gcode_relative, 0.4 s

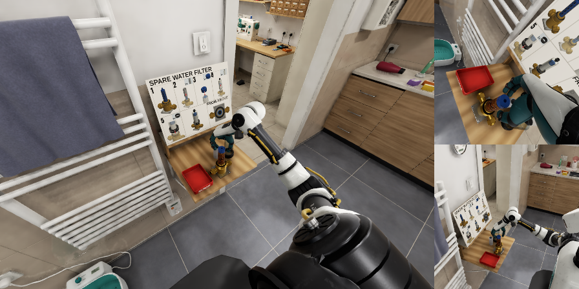R 489 -374 157, -1 0 -100, 83 56 -1, 43, tips 15 18 124, 24 76 125, 6 75 125, -10 40 63, -22 41 56. Base. Head -35 43. Camera 68 -53 684, 59 -41 -69, -57 -82 1

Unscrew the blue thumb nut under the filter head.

G91 G1 X0.1 Y1.0 Z0.3 A0.0 B-0.3 C-43.6 S41.8
M100 (ring) 0.0 0.0 1.8
M100 (little) 0.9 -1.0 2.7
